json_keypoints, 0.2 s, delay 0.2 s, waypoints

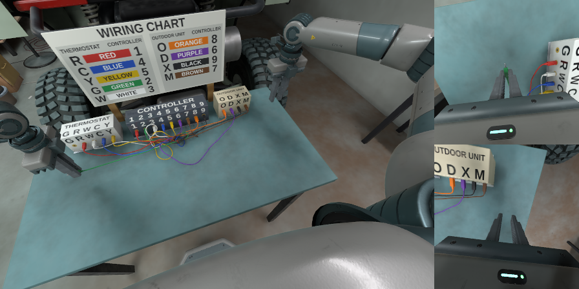R 612 -444 131, 0 0 -100, 0 -100 0, 25. L 544 343 76, 0 0 -100, 100 1 0, 11. Base. Camera 124 -24 636, 55 -18 -82, -32 -95 0
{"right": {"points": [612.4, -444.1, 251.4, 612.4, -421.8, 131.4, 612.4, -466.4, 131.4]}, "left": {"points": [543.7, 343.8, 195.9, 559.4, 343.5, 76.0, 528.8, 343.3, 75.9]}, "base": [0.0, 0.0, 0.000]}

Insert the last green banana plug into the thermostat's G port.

{"right": {"points": [613.0, -444.3, 251.3, 613.0, -421.9, 131.3, 613.0, -466.6, 131.3]}, "left": {"points": [551.4, 360.2, 195.9, 561.7, 359.8, 75.9, 541.7, 359.8, 75.9]}, "base": [-0.1, 0.0, 0.000]}
